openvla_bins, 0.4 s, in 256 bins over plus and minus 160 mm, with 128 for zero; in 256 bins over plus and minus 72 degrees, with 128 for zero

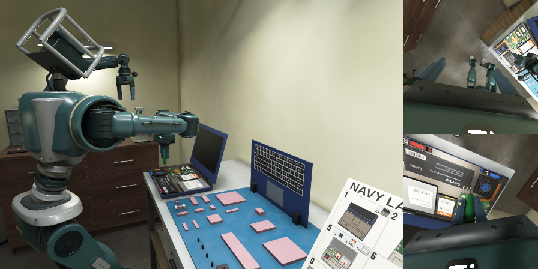R -192 111 1227, 0 97 22, -81 -13 57, 17. L -430 -209 1349, 1 98 21, 79 13 -60, 110. Base. Camera 490, -1 -98 -21

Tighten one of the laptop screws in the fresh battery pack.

128 130 129 128 60 113 1 128 128 128 128 128 128 255 128 128 128
